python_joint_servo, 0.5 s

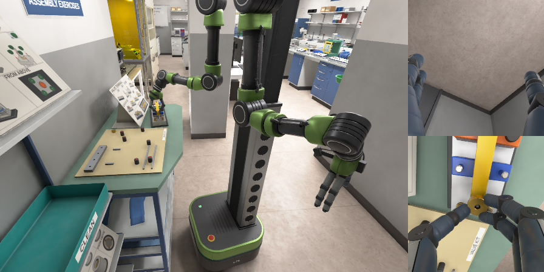R joints 46 -9 100 34 -71 118, 374 -437 98, -1 0 -100, -98 -20 1, 12, tips 0 -16 144, 12 17 146, -12 10 144. L joints 100 0 110 -44 -108 -94, -59 577 209, -4 6 -100, -95 -33 2, 126, tips 0 75 145, 12 -74 147, -12 -74 147. Torso joints 833. Base. Camera 447 871 649, -26 -82 -51, -96 29 2
right.servo_j([0.799, -0.153, 1.754, 0.602, -1.246, 2.056])
right.gripper.move(0.012)
right.move_thumb(0.000, -0.016, 0.144)
right.move_index(0.012, 0.017, 0.146)
right.move_middle(-0.012, 0.010, 0.144)
left.servo_j([1.744, -0.006, 1.923, -0.764, -1.878, -1.643])
left.gripper.move(0.126)
left.move_thumb(0.000, 0.075, 0.145)
left.move_index(0.012, -0.074, 0.147)
left.move_middle(-0.012, -0.074, 0.147)
torso.move(0.833)
base.move(0.000, 0.000, 0.000)

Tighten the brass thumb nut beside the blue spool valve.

right.servo_j([0.790, -0.175, 1.776, 0.556, -1.153, 2.186])
right.gripper.move(0.000)
right.move_thumb(0.000, 0.010, 0.131)
right.move_index(0.012, -0.006, 0.136)
right.move_middle(-0.012, -0.002, 0.138)
left.servo_j([1.744, -0.006, 1.923, -0.763, -1.878, -1.644])
